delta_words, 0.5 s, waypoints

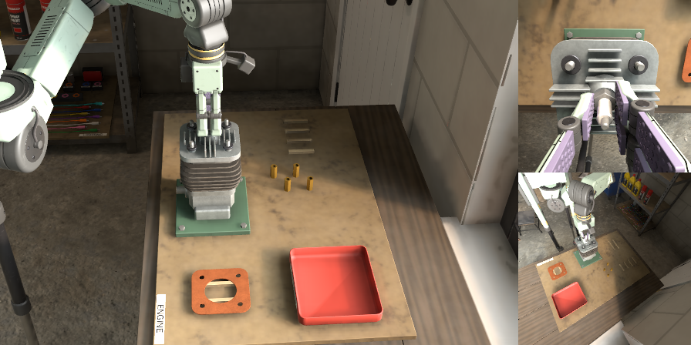R -82 773 1072, 0 100 -1, 8 -1 -100, 20. Base. Camera 1005, 1 64 77, 100 -2 0

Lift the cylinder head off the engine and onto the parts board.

R up 33 tipaway 0 close 20 B500500500
